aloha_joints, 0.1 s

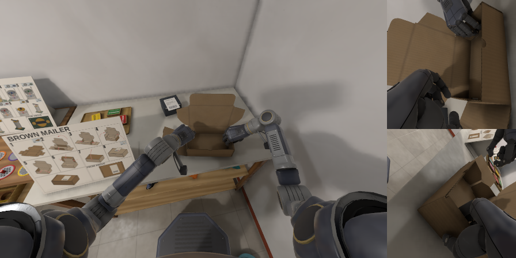R joints 46 38 -45 78 66 -95 -95, 498 -215 28, 24 4 -97, -12 99 1, 3, tips 18 41 122, 25 60 125, 4 57 123, -12 56 119, -28 58 109. L joints 40 28 -81 117 5 -69 -11, 471 34 111, 51 18 -84, -56 81 -16, 14, tips 17 -26 106, 17 -67 108, 6 -43 74, -10 -40 69, -22 -39 60. Torso joints 565. Base. Camera 110 -3 622, 64 -2 -77, -3 -100 0
[0.706, 0.485, -1.407, 2.042, 0.093, -1.204, -0.190, 0.15, 0.017, -0.026, 0.106, 0.017, -0.067, 0.108, 0.006, -0.043, 0.074, -0.010, -0.040, 0.069, -0.022, -0.039, 0.060, 0.800, 0.655, -0.790, 1.362, 1.144, -1.650, -1.655, 0.03, 0.018, 0.041, 0.122, 0.025, 0.060, 0.125, 0.004, 0.057, 0.123, -0.012, 0.056, 0.119, -0.028, 0.058, 0.109, 0.565, 0.000, 0.000, 0.000]

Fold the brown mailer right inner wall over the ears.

[0.685, 0.489, -1.299, 2.086, 0.191, -1.286, -0.112, 0.15, 0.017, -0.026, 0.106, 0.017, -0.067, 0.108, 0.006, -0.043, 0.075, -0.010, -0.040, 0.067, -0.021, -0.039, 0.059, 0.800, 0.654, -0.791, 1.360, 1.143, -1.650, -1.657, 0.00, 0.019, 0.070, 0.107, 0.020, 0.039, 0.116, 0.005, 0.045, 0.117, -0.012, 0.054, 0.119, -0.028, 0.057, 0.109, 0.565, 0.000, 0.000, 0.000]
